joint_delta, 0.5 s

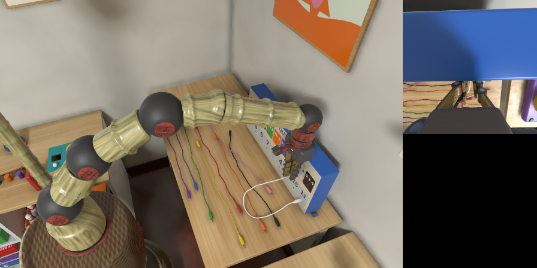R joints 17 40 14 58 0 68 -8, 759 -216 164, 2 0 -100, -16 -99 0, 11. Torso joints 72. Camera 242 -584 989, 29 62 -72, 88 -48 -6

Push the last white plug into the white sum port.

R498500500498497489504489
